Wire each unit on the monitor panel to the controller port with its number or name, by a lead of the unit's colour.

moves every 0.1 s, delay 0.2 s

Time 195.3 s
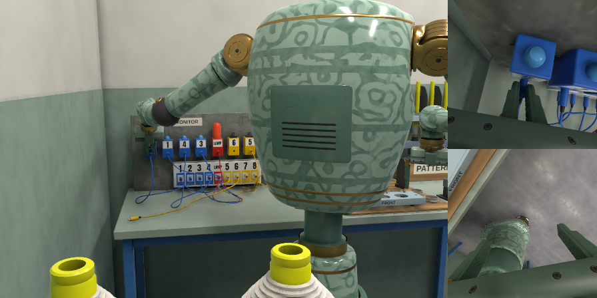C509 R660582564499600500590501456110e689522499 L426569669493587549599500514011e456519575

hold
hold
hold
hold
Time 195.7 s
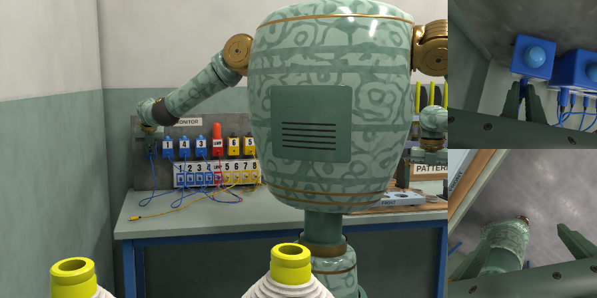C509 R660582564499600500590501456110e689522499 L426569669493587549599500514011e456519575

hold
hold
L500500505
L501500501
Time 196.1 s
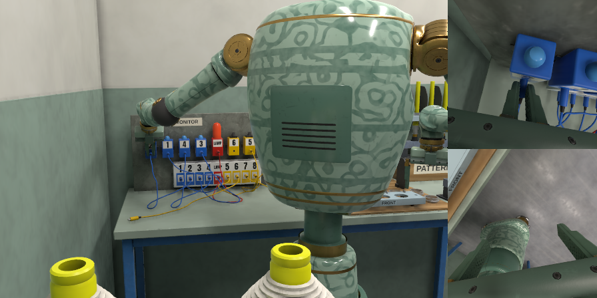C509 R660582564499600500590501456110e689522499 L426569669493587548599500514011e456519575

L501500500
L501500500501500500510
hold
hold
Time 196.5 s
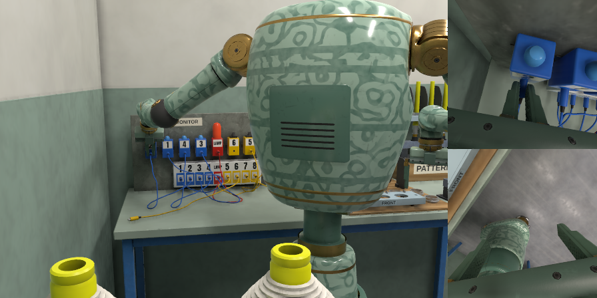C509 R659582565499600500590501456110e689522499 L426569669492586550599501514011e456520573

hold
L500499498
L502495488
L503493474500499499500
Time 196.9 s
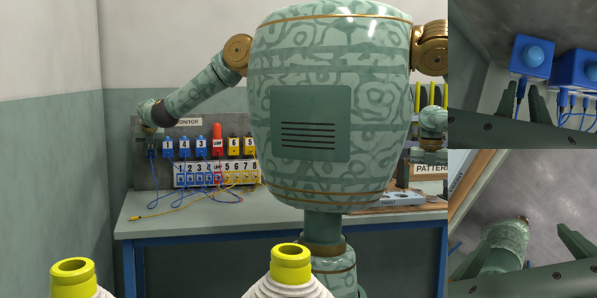C509 R660582565499600500590501456110e689522499 L426569669492586550599500514021e456520574

L502494457501492499500
L500497445501483500500
L498502440500472500500e508521445
L497508441500463499500e517524454
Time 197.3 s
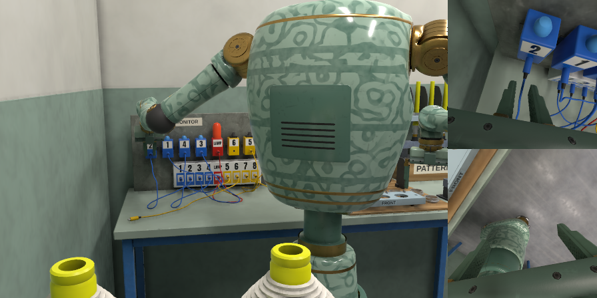C509 R660582565499600500590501456110e689522499 L427567655489586550597499522021e454523562

L497513445500459499500e523524465
L497516450500457499500
L497519453500457499500
L497520455500457500503
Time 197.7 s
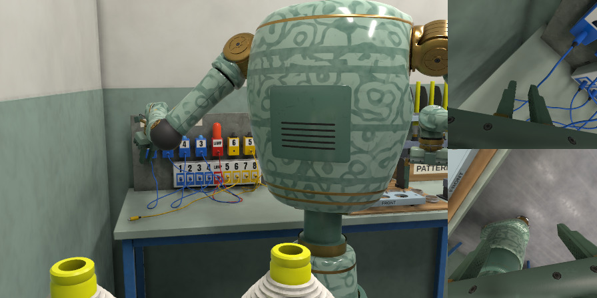C509 R660582565499600500590501456110e689522499 L426570631466586538572498569021e461532541

L498522457499456500500
L498524457499456499500
L498528457500457499500
L499532458500458500500e530517511
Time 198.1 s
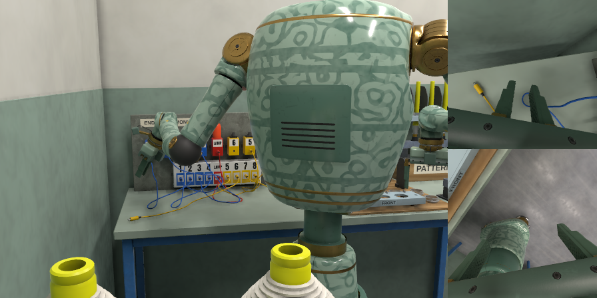C509 R660582565499600500590501456110e689522499 L425578614452586515525497597024e474543538

L500539459499461500500e522512509
L500544463499468500500
L499539475499481500500
L500527488
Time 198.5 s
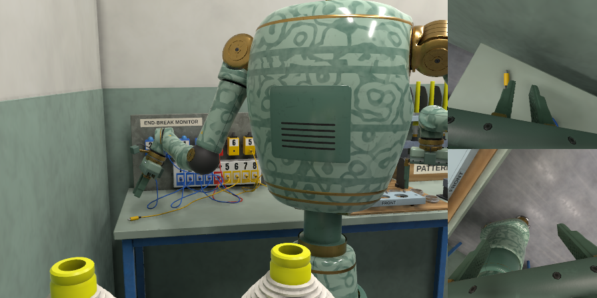C509 R660582565499600500590501456110e689523499 L425595594455587482459498591024e487550542

L500514496
hold
hold
hold
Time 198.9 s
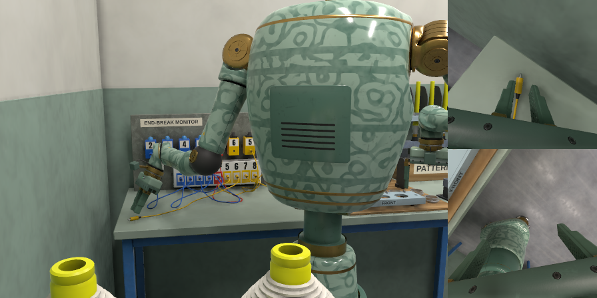C509 R660582565499600500590501456110e689523499 L424605589457587476450498586024e488551542

hold
L500503499499496501500
L500507497498493502500
L499510497498495502500
L499511497
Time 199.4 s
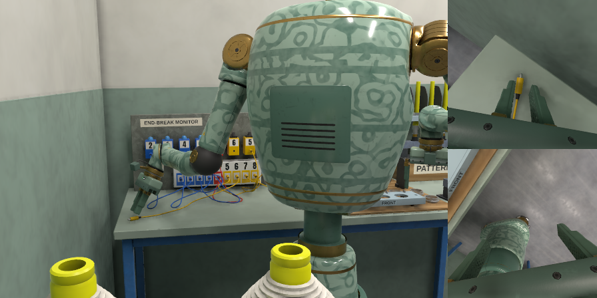C509 R660582565499600500590501456110e689523499 L424606589457587474446499584024e489551543

L499509498
L500506499500500500500
L500503500
hold
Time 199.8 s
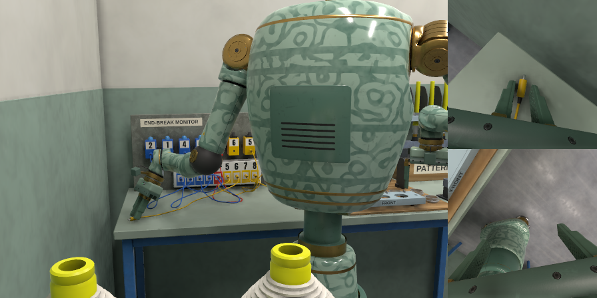C509 R660582565499600500590501456110e689523499 L424610588457586472444499583024e488551545

hold
L500499500500500500476
hold
L500500500
hold
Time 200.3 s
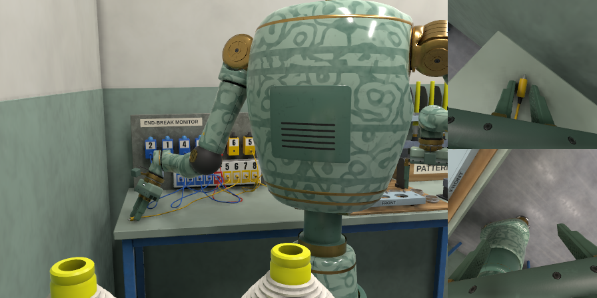C509 R660582565499600500590501456110e689523499 L424610588457586471444499583019e488551545

hold
hold
L507491502e503501498
L515480504
L525471509500502500500
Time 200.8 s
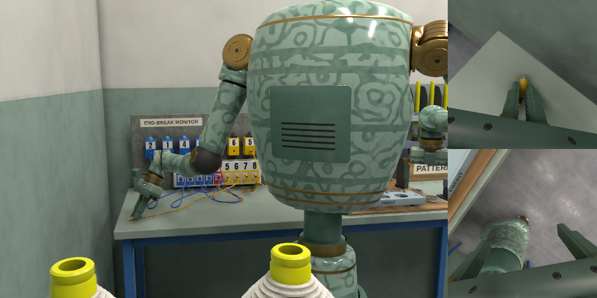C509 R660582565499600500590501456110e689523499 L424610588457586471444499583011e488551545

L534466516500506500500
L539466522499512500500
L541469525499517499500e522505501
L542473528499523499500e515503497
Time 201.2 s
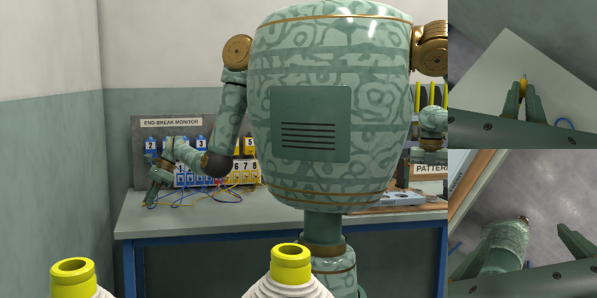C509 R660582565499600500590501456110e689523499 L436597594455586475450499586011e496554545

L543476531500527499500e510502495
L543478533500530499500e505501495
L543480534500532499500e499499497
L544482536500534499500e494498500
